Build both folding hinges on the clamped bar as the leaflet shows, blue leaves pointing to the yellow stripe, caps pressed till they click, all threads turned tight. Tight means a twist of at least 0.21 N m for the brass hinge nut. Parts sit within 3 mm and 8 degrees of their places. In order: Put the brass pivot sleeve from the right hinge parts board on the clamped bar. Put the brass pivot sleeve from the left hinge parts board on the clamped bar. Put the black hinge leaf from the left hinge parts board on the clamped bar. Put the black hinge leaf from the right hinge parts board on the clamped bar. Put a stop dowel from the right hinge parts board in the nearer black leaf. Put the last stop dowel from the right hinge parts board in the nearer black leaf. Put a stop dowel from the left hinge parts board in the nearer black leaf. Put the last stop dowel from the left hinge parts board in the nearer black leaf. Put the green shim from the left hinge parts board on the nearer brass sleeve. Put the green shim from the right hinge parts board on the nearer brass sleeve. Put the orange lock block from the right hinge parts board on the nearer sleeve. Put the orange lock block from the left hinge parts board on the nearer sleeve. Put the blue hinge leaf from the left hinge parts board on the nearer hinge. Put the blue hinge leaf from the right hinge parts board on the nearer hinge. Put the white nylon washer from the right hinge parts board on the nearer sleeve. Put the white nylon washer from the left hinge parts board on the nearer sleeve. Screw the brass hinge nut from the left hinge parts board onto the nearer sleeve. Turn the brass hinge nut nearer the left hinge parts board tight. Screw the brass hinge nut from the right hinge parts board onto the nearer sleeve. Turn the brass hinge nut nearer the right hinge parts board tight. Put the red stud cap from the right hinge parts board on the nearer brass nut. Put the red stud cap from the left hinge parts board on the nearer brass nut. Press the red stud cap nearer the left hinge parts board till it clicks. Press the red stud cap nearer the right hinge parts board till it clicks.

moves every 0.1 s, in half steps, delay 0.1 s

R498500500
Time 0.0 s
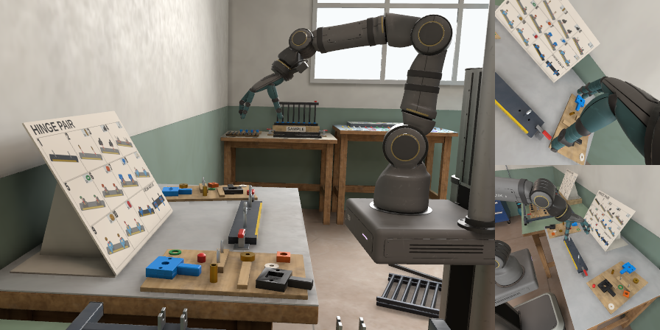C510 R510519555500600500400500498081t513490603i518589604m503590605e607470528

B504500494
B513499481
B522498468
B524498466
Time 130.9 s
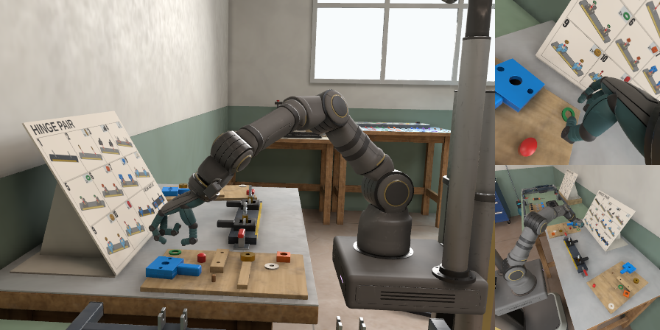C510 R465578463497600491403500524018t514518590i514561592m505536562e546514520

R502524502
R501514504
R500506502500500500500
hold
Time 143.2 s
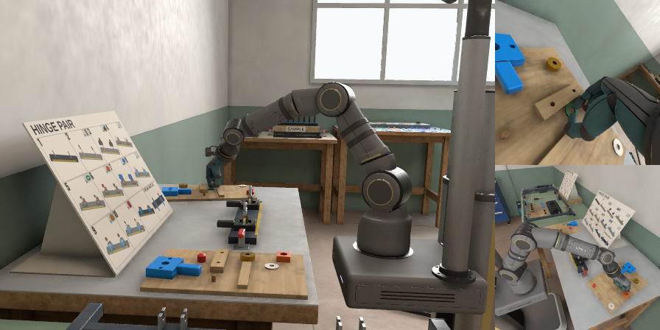C510 R473579605491600495455500589005t514523590i516545592m506537562e558508552

R542420416500482500500t500501501i500498500
R558428386500480500500t500504500
R567444372500478500500t500504500
R571462363500478500500t500505500
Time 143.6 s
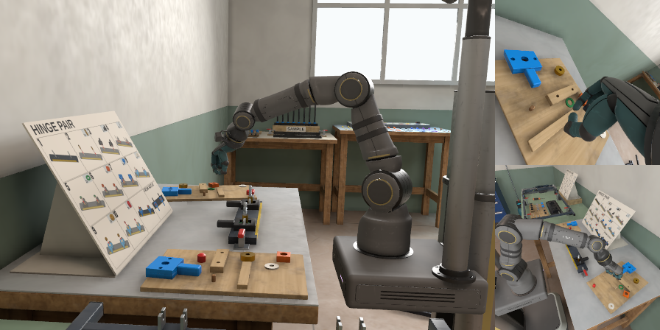C510 R480566591491599495447500585002t514525591i516543592m506537562e568501545

R573472360500478498500t500505500
R574480356500478498500t500506500
R573486360500478498500t500505500
R567494370498480498500t500505500
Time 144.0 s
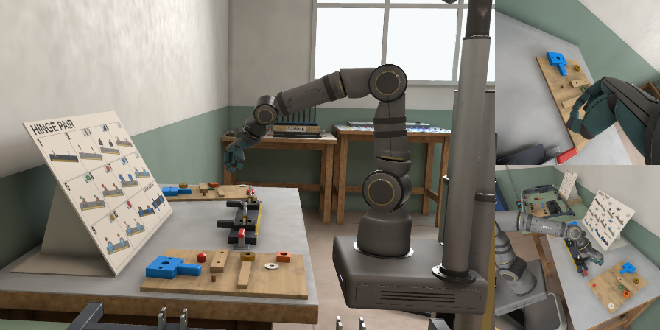C510 R491561568492600494437499577000t514531591i516543592m506537562e585497532

R559500388498484498500t500505500
R545506412498486498500t501502498i501497498
R532512435500490498500t501502498m500500498
R519514459m500500497
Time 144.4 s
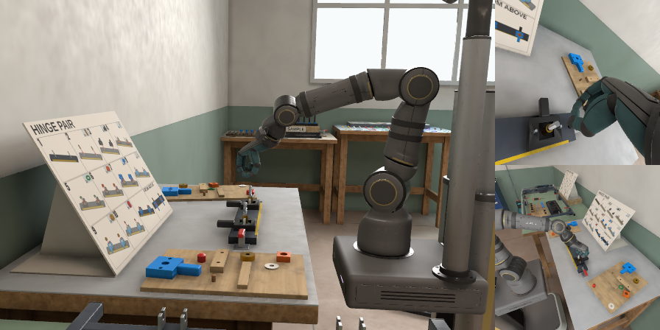C510 R501561550492600493430499571000t514534591i516543592m506537562e599498523

R510514479500496498500
Rm500500497
R500504498
hold
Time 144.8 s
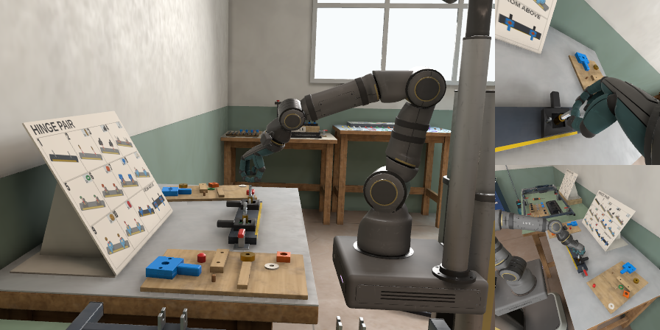C510 R503563545493600493428500569000t515533590i517542592m506537559e602499522

hold
R494492512500504500500t500501499i500499499
R485486526500510500500t500493501i499508500m500500502
R471482552500518500500t499487501i498516501m500500504
R456486576498524500500t499486500i498517500m500500504
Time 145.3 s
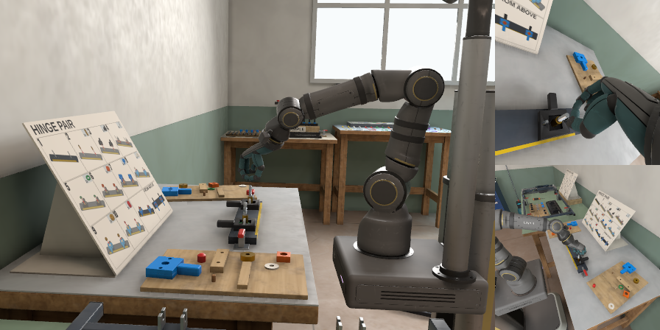C510 R502562548493600493430500571000t514531591i516546591m506537559e601499522

R442494604498532500500i498512500
R430502623500540500500
R424510636500544500500
R423516639500546502500
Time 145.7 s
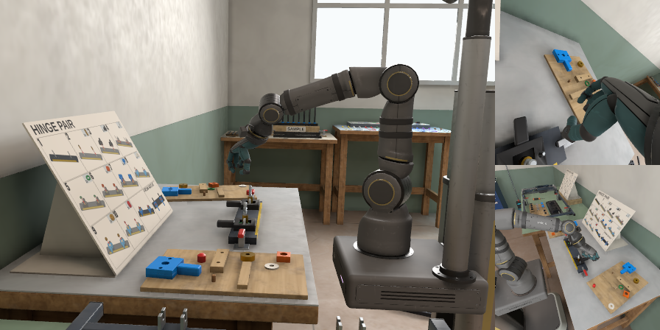C510 R492561564493600494444501583017t513519590i514560592m506537562e589497528

R423524641500544502500
R424532636502544502500
R434544622502540502500
R445552601502536502500
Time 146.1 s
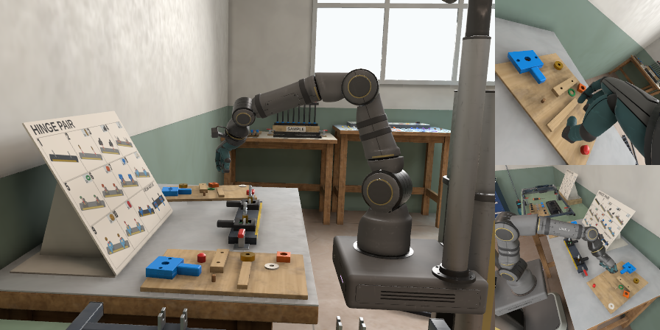C510 R480565587491600496467501594018t513519590i514561592m506537562e571500541

R462554568502528502500
R475552543500522502500e454534531
R488540521500514502500
R494528510500508500500
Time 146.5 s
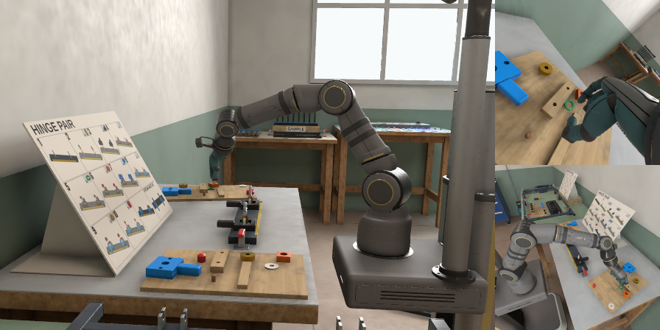C510 R474574599490600498483501599018t513519590i514561592m506537562e558507550

R498514502500504500500
hold
hold
hold
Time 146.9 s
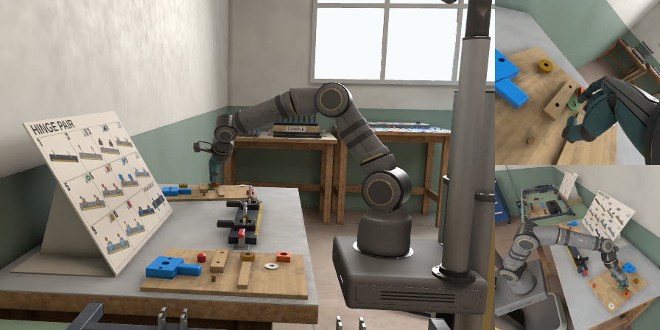C510 R473576599490599498485501599018t513519590i514561592m506537562e556509551

hold
R498508500
R496516501
R497524503
R498526502
R498522502
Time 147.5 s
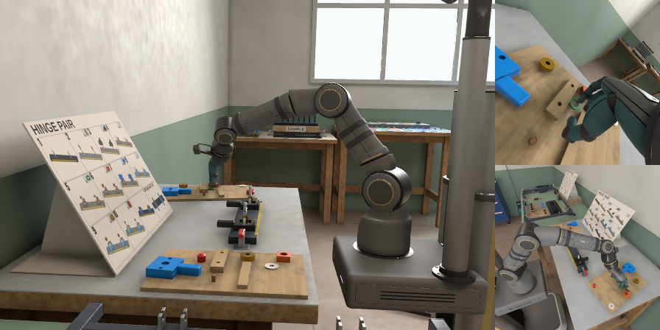C510 R473579599490599498485501599018t513519590i514561592m506537562e556509551

R500516500
R498510500
R500506500502500500500
hold
